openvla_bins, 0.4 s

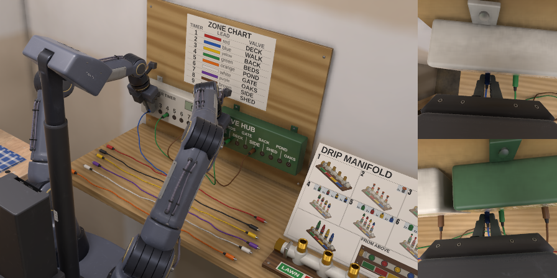R 33 -9 1750, 18 61 77, 82 34 -46, 11. L -218 -115 1891, 17 61 77, 82 35 -46, 11. Base. Camera 1026, 7 -85 -52

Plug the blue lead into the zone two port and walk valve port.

127 128 127 128 128 128 59 128 128 128 128 128 128 48 127 128 128
